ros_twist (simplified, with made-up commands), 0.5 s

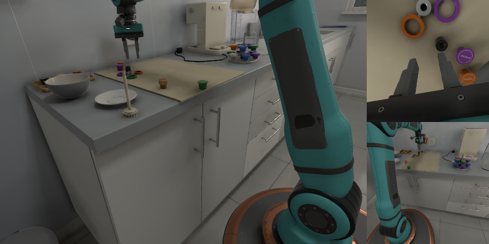R 840 -76 922, 0 -1 -100, 72 70 -1, 33. Camera 109 511 1085, 55 -69 -47, -79 -61 -3

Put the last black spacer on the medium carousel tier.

twist: {linear: {x: 0.009, y: 0.018, z: -0.011}, angular: {x: 0.00, y: 0.00, z: 0.00}}
gripper: {position: 0.032}
